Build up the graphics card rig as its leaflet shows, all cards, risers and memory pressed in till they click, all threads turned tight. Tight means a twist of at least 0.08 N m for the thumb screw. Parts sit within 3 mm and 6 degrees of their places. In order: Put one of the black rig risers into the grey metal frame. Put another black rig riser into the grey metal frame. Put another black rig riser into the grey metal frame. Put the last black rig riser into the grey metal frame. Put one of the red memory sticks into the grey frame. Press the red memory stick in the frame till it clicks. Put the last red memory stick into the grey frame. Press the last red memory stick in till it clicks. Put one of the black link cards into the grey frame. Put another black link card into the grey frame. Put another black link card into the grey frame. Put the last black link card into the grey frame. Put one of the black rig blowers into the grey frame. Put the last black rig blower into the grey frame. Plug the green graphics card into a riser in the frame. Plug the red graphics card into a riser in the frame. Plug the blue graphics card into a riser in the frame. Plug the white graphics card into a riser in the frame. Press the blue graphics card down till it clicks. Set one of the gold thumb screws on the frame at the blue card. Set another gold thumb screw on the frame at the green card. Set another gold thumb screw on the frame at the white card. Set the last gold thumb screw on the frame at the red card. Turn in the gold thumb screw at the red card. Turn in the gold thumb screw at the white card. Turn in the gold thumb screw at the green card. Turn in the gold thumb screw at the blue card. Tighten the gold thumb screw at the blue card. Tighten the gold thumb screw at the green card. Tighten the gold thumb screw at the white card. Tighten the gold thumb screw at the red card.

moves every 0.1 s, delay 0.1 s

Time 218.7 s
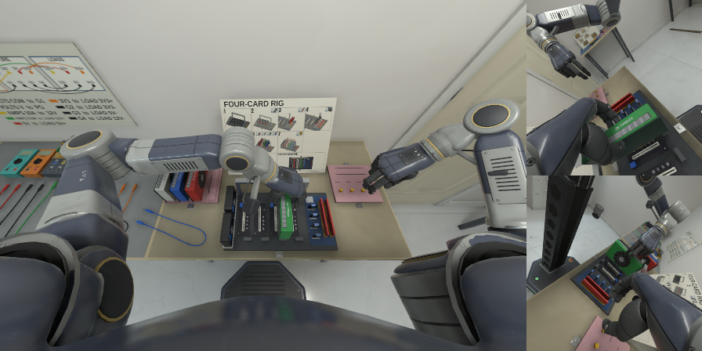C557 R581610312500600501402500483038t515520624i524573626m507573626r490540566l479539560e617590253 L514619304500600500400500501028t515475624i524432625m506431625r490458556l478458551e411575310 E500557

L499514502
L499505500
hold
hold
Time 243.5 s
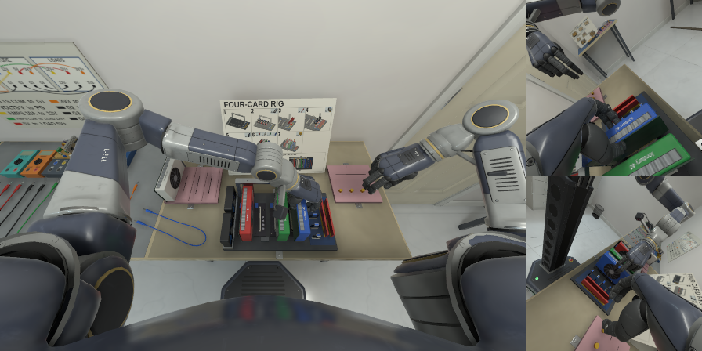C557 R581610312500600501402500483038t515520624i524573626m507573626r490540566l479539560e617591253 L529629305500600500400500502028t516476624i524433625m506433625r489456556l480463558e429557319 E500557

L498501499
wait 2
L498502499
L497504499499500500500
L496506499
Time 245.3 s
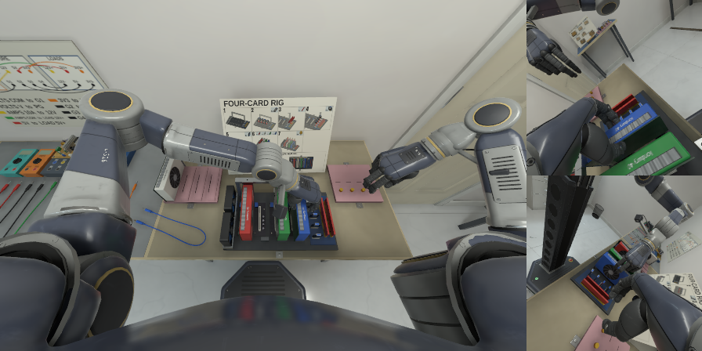C557 R581609312500600501402500483038t515520624i524573626m507573626r490540566l479539560e617590253 L529630305499600499400499502028t516476624i524433625m505433625r489456556l480463558e429557319 E500557

hold
Lt503468489i498516495m500516494l500501501
L499500499t501489498i499506499m500506499
Lt500501500i500499500m500499500l500499500
L499498499t500502500i500498500m499498500l500499499
L498489499t500502500i500497500m500497500
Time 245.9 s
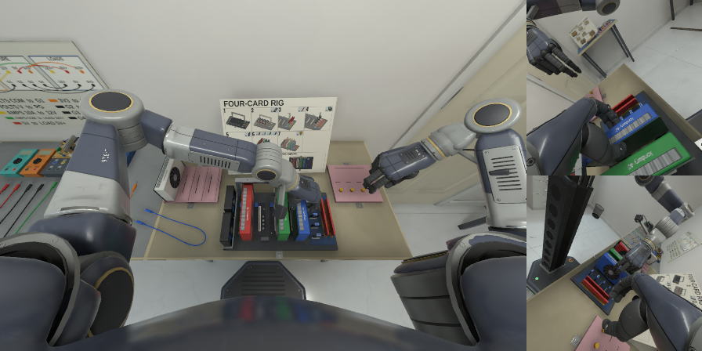C557 R581609312500600501402500483038t515520624i524573626m507573626r490540566l479539560e617590253 L529630305500600499400500502031t516478625i524432626m506432626r489456555l480464558e429557319 E500557

L496479500t500503500i500496500m500496500
L485475503t500504500i500494500m500495500r500500503l500499501
L472476506500500499500t499502500i500497500m500497500r500502504e470487490
L460485511t499500500i499499500r501503507l500498502
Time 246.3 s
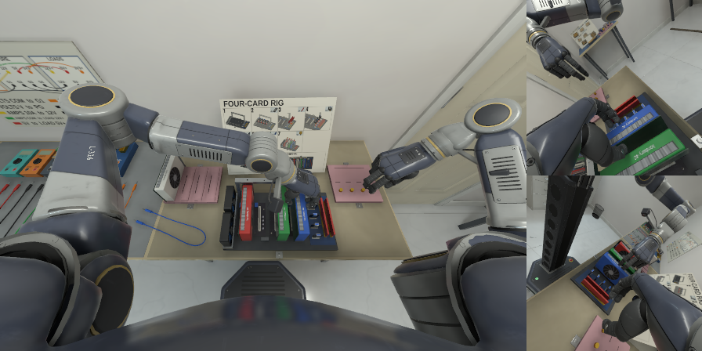C557 R581610312500600501402500483038t515520624i524573626m507573626r490540566l479539560e617590253 L524621307500600499400500502040t516482625i524426626m506427626r489456557l479463558e424554318 E500557

L452495514500500499500r500501504l500499501
L448499515500500499500t500499500r500502504
L448499515500500499500t500499500m501500500r500502503l500499500e452510468
L448499514500500499500r500502503e458509465
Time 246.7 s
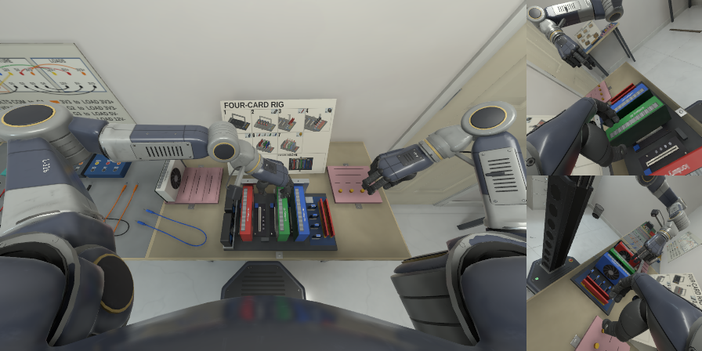C557 R582611312500600501402500483038t515520624i524573626m507573626r490540566l479539560e617591252 L504620313502600500400502501040t515481625i524426626m506426626r490459563l479462560e403556308 E500557

L448499515r500500502e462512463
L448499515500500499500e467511462
L448499515r500499501e474510464
L447499515e479511466
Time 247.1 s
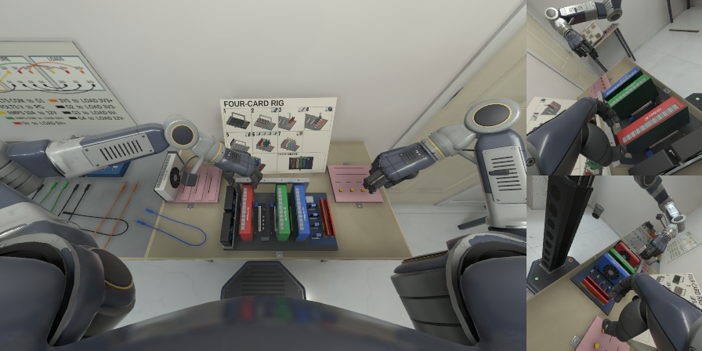C557 R582609312500600501402500483038t515520624i524573626m507573626r490540566l479539560e618590253 L481618320504600500400504501039t515481625i523426626m507426626r490460565l478461559e386559291 E500557

L447500515500500500500e483508469
L448500516500500499500e487507473
L448499516500500499500e490507476
L448499515e493505481
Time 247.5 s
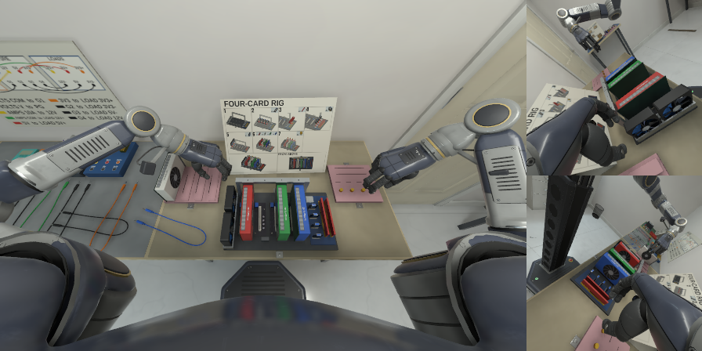C557 R582609312500600501402500483038t515520624i524573626m507573626r490540566l479539560e618590253 L458618328506600500400506501039t515481625i523426626m507426626r490460566l478461559e377564276 E500557

L448499515500500500500e495502486
L449499515500500499500e497501491
L449499516e499502496
L449499515
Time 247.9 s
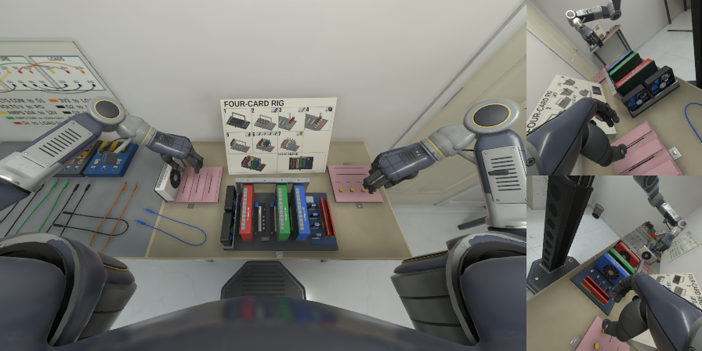C557 R582609312500600501402500483038t515520624i524573626m507573626r490540566l479539560e618590253 L435617335508600500400508501039t515481625i523426626m507426626r490460566l478461559e375566269 E500557

L451501514500499500500e501499504
L456506513e502499507
L463511511500500500500e504504511
L476519506e504508509
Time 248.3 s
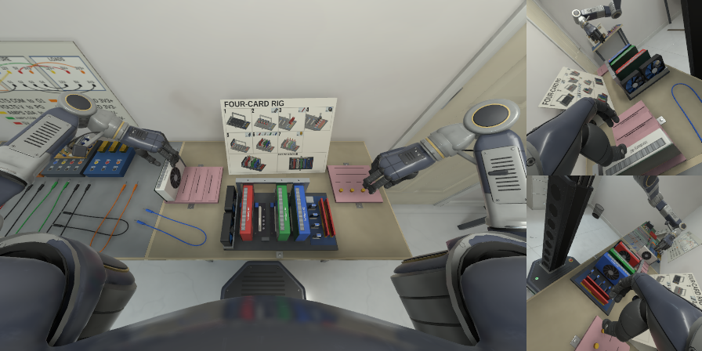C557 R582610312500600501402500483038t515520624i524573626m507573626r490540566l479539560e618590253 L414619341509600500400509500039t515481625i523426626m507426626r490460566l478461559e375566269 E500557

L489522502e503509506
L497515500
hold
L500499499500500500500
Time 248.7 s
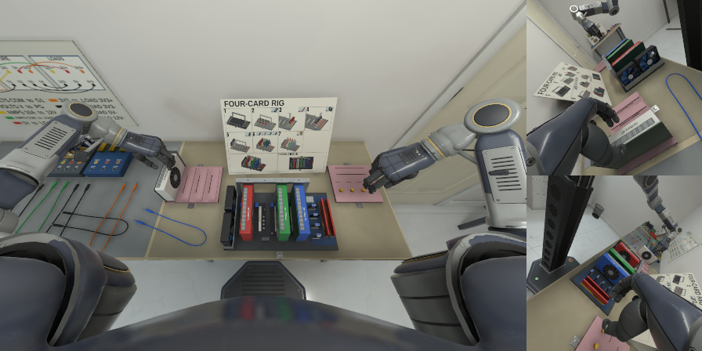C557 R582609312500600501402500483038t515520624i524573626m507573626r490540566l479539560e618590253 L409626343509600500400509500039t515481625i523426626m507426626r490460566l478461559e376570271 E500557

L500499499
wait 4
L501499499
hold
hold
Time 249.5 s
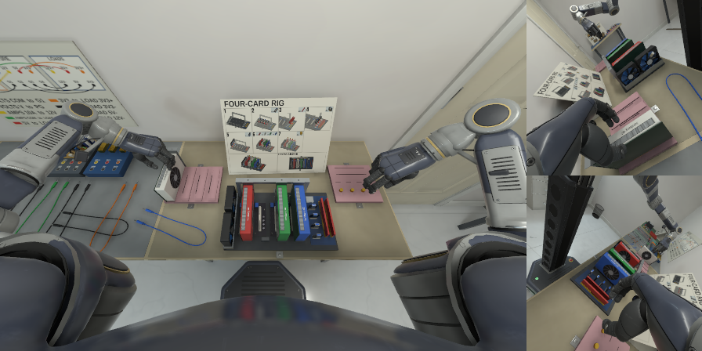C557 R582609312500600501402500483038t515520624i524573626m507573626r490540566l479539560e618590253 L409626343509600500400509500039t515481625i523426626m507426626r490460566l478461559e376570271 E500557

hold
L500507499
L500514500
L500515500
L500512499
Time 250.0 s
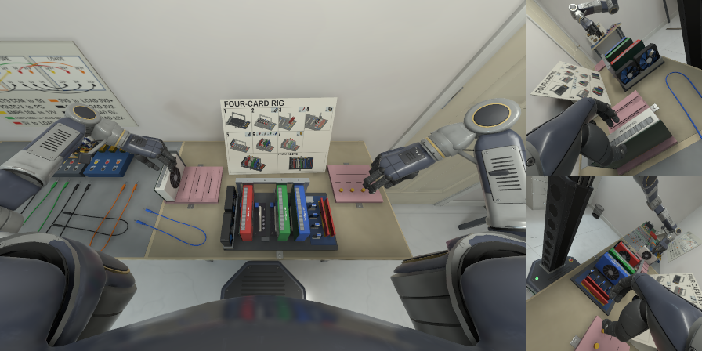C557 R582609312500600501402500483038t515520624i524573626m507573626r490540566l479539560e618590253 L409629343509600500400509500039t515481625i523426626m507426626r490460566l478461559e377572272 E500557

L500507498
hold
hold
hold
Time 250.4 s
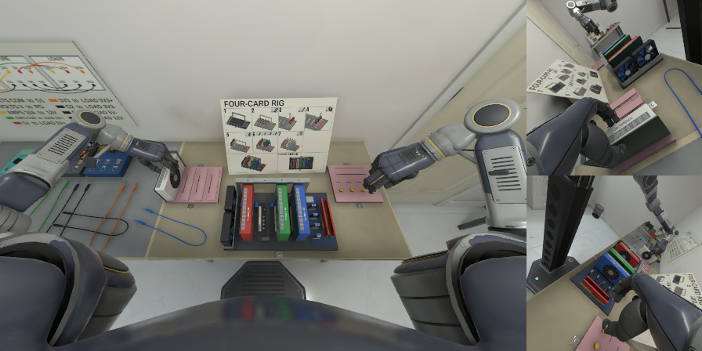C557 R582609312500600501402500483038t515520624i524573626m507573626r490540566l479539560e618590253 L409633343509600500400509500039t515481625i523426626m507426626r490460566l478461559e377574272 E500557

Lt500495500i500505500m500506500
hold
Lt500495500i500506500m500506500
Lt500499500i500501500m500502499
Lt501484496i499508498m499508497r500500499l500500499
Lt503468489i498515495m499515493r500500497l501500497
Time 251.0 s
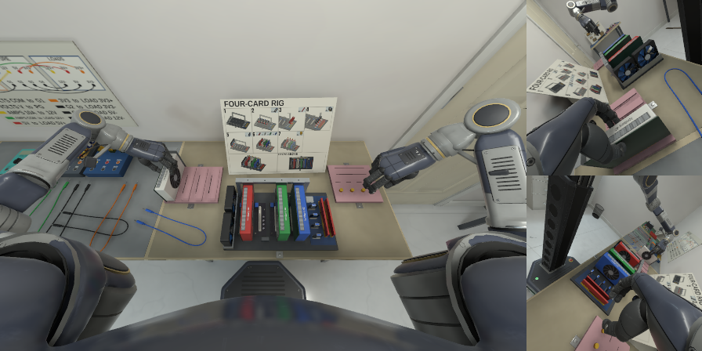C557 R582609312500600501402500483038t515520624i524573626m507573626r490540566l479539560e618590253 L409633343509600500400509500032t515478625i524430626m507431626r490460566l478461559e377573272 E500557

Lt504458482i498521493m499521491
Lr500500497
L500496499i498521493m499521491r500500497l501500498
L501491499l501500498
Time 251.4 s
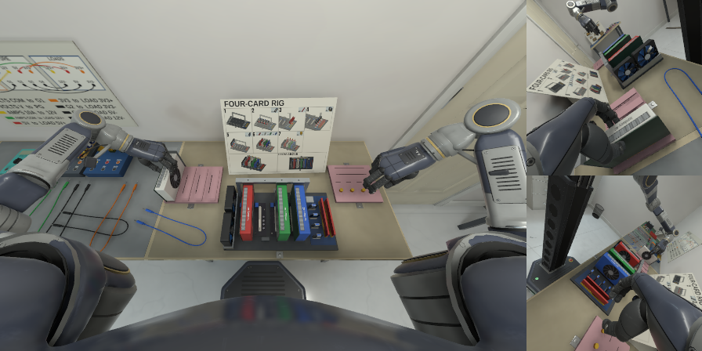C557 R582609312500600501402500483038t515520624i524573626m507573626r490540566l479539560e618590253 L409633343509600500400509500028t515475624i524432625m507431625r490460562l479461557e377574272 E500557

L502482498r500500497l500500498e498490499
L505473495r500499497l500500498e496485496
L513470487e493485487
L524474477t505460482r500499498l500499498e492490480
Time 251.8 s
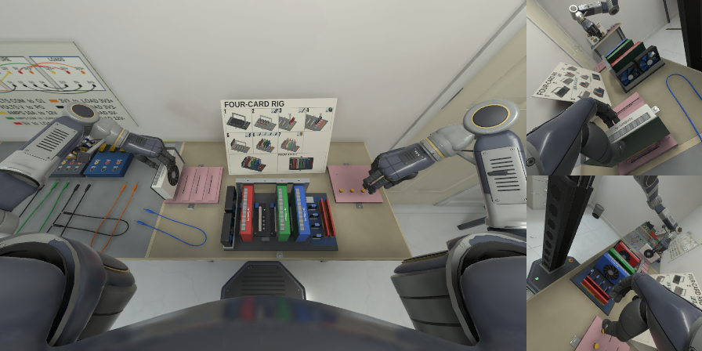C557 R582610312500600501402500483038t515520624i524573626m507573626r490540566l479539560e618590252 L411625341509600500400509500028t515475624i524432625m506431625r490460559l479461554e376570270 E500557

L532478470e493494478
L537479468e494494478
L540480468r500499499l500499499e495492481
L541480469e496492484
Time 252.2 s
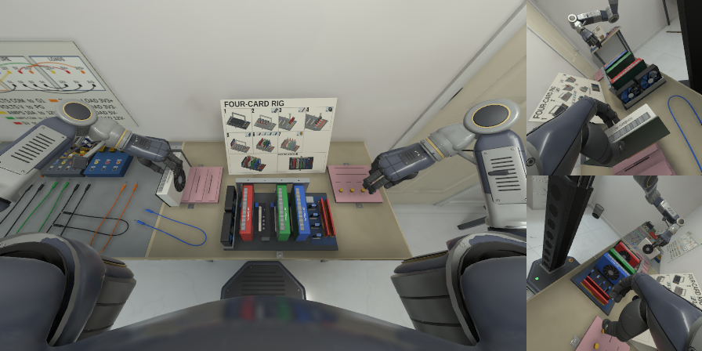C557 R582610312500600501402500483038t515520624i524573626m507573626r490540566l479539560e618590253 L425616329508600500400508500028t515475624i524432625m506431625r490459557l479460552e373566261 E500557

L542480470e498491491
L543480472r499499499l500499499e498489495
L544480473e500489502
L545479476e500486508
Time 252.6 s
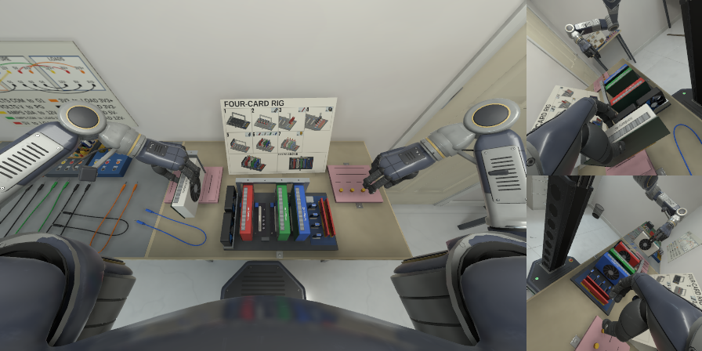C557 R582610312500600501402500483038t515520624i524573626m507573626r490540566l479539560e618590253 L444607316508600500400508500028t515475624i524432625m506431625r490458556l478458551e372561256 E500557

L547480478e502485517
L548480480e505483524
L549483484e509481533
L551489487e514480541
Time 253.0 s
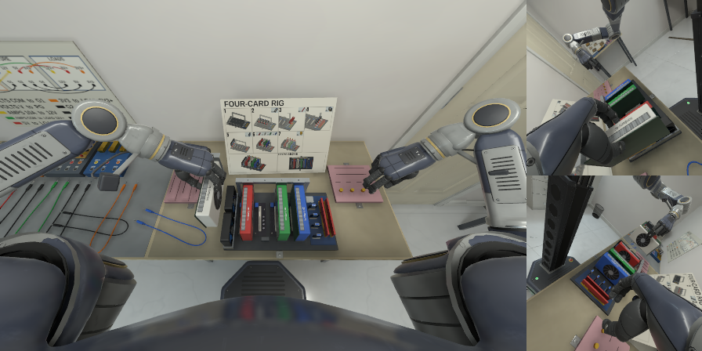C557 R582609312500600501402500483038t515520624i524573626m507573626r490540566l479539560e618590253 L465599307508600500400508500028t515475624i524432625m506431625r490458556l478458551e373554263 E500557

L552494490e519478546
L553498493e529480552
L550504496e532495552
L544512500e532503546
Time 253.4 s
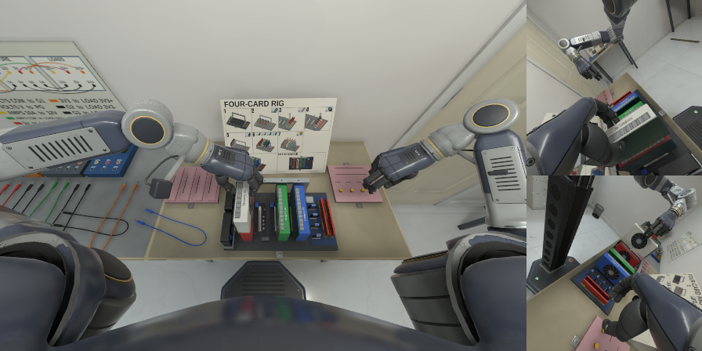C557 R582610312500600501402500483038t515520624i524573626m507573626r490540566l479539560e618590253 L488598303508600499400508501028t515475624i524432625m506431625r490458556l478458551e382544283 E500557

L531524502
L516537501
L505544501e509517512
L499545501e507517508
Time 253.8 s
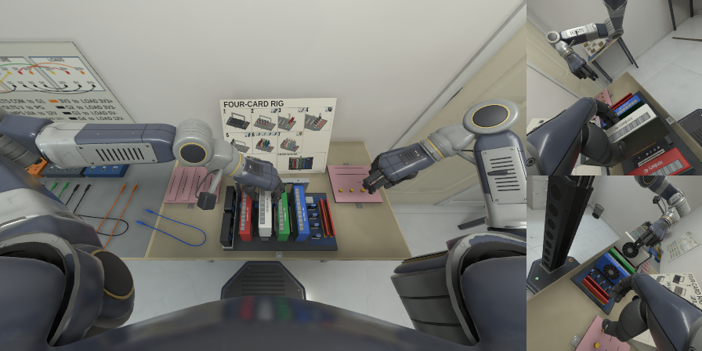C557 R581610312500600501402500483038t515520624i524573626m507573626r490540566l479539560e617590253 L500611303509600499400509501028t515475624i524432625m506431625r490458556l478458551e393548299 E500557

L498538502e503519505
L499527503501500500500
L499515502
L499505501
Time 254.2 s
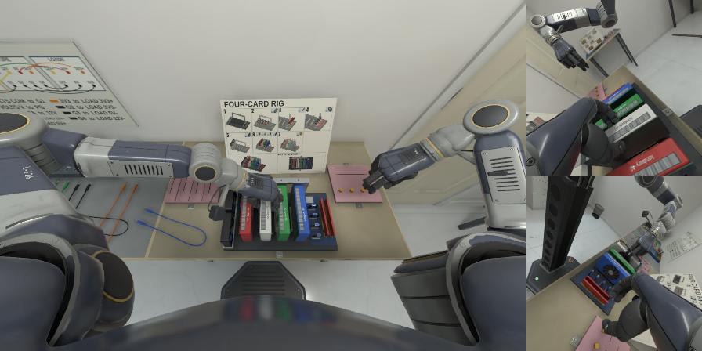C557 R582610312500600501402500483038t515520624i524573626m507573626r490540566l479539560e617591253 L500626305509600500400509501028t515475624i524432625m506431625r490458556l478458551e395555302 E500557

hold
hold
hold
hold
L499499499
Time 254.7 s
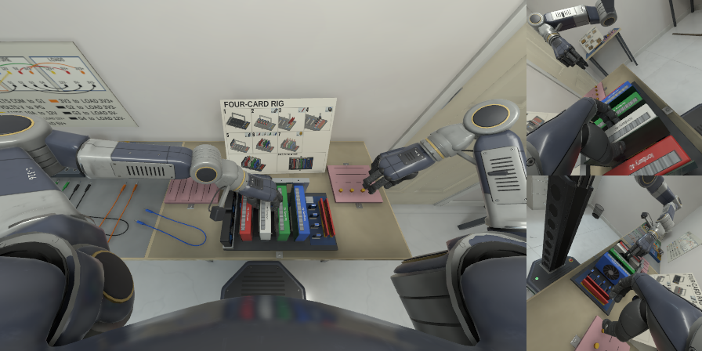C557 R582610312500600501402500483038t515520624i524573626m507573626r490540566l479539560e617591253 L500627305509600500400509501028t515475624i524432625m506431625r490458556l478458551e395556302 E500557

L498499498
hold
hold
hold
Li497522493r500499500l502502504
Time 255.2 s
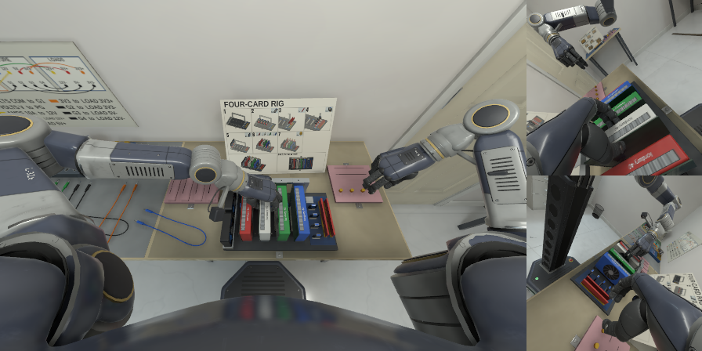C557 R582610312500600501402500483038t515520624i524573626m507573626r490540566l479539560e617591253 L500627305509600500400509501028t515475624i524432625m506431625r490458556l478458551e395556301 E500557

hold
Ll502502504
Ll502502503
Ll502503503
